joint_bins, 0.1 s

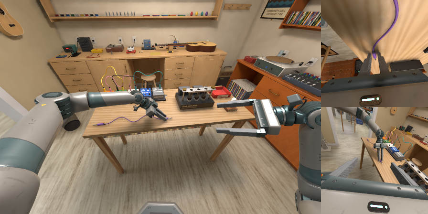R joints 16 43 20 133 -77 87 -28, 461 -249 239, 35 84 -42, 94 -32 13, 128. L joints 81 30 -99 92 101 -39 150, 655 -18 18, 9 -65 -76, 99 14 0, 24. Torso joints 666. Camera 139 0 579, 75 2 -67, 2 -100 0

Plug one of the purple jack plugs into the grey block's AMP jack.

128 128 128 128 128 128 128 255 128 128 128 128 128 128 128 0 128
